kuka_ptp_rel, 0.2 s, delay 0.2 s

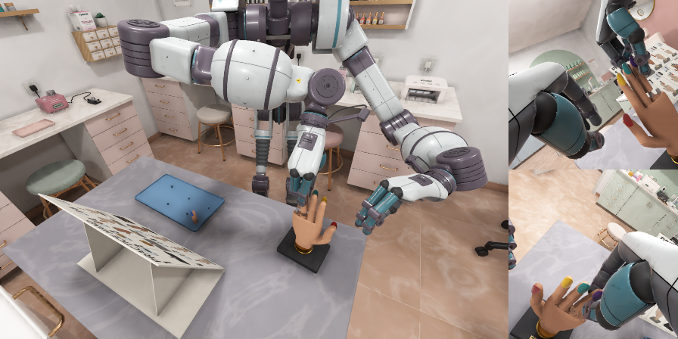R joints 114 15 -102 104 54 -94 114, 700 95 225, 5 -2 -100, 92 -40 5, 2, tips 22 42 153, 24 74 155, 9 56 78. L joints 40 36 -7 95 101 -57 -57, 748 240 194, 36 -57 -74, -40 63 -67, 10, tips 22 -43 153, 30 -73 155, 6 -73 155. Torso joints 501. Base. Camera 1125 47 646, -77 -13 -62, -13 99 -6

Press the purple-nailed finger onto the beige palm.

R: PTP_REL {A1 -0.10, A2 0.09, A3 -0.06, A4 0.00, A5 -0.13, A6 0.10, A7 -0.01}
R: GRIP(0.0)
L: GRIP(10.0)
